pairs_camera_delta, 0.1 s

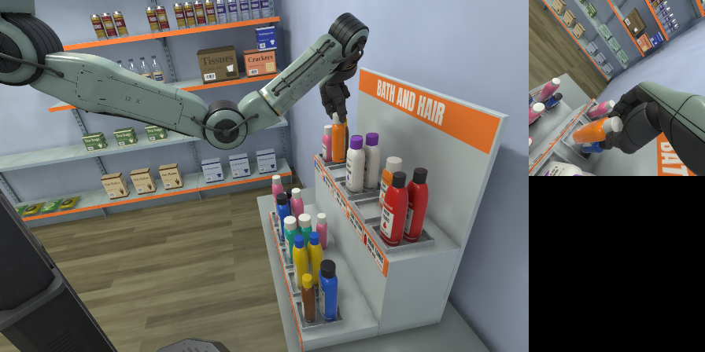R 226 -186 841, 36 78 52, -20 -48 86, 26, tips 20 33 148, 31 79 150, 8 77 150, -13 50 68. Base. Camera 748, -12 -86 -50

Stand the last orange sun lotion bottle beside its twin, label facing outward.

position x=-6 y=-19 z=-20 rotation rx=+1.1 ry=+8.1 rz=+4.8 grip=-15 thumb thumb_x=+1 thumb_y=+25 thumb_z=-8 index index_x=-2 index_y=-14 index_z=-4 middle middle_x=-1 middle_y=-13 middle_z=-5 ring ring_x=+0 ring_y=+2 ring_z=-1 | base forward=+0 left=+0 turn_left=+0.0
